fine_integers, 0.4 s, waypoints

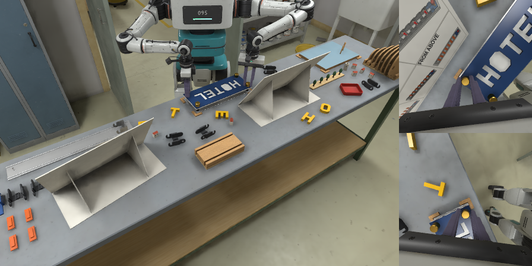R 409 -87 54, 0 0 -100, -100 6 0, 32. L 335 245 54, 0 0 -100, -27 -96 0, 24. Base. Camera 1578 -45 940, -70 1 -71, 2 100 -1
40865,-8714,5355,21498,-22907,0,3166,33533,24495,5410,31114,-4276,24,2382,0,0,0

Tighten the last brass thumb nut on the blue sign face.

40867,-8712,5852,21532,-22879,6,3779,33545,24481,5361,31108,-4308,17,1227,-2,-7,0
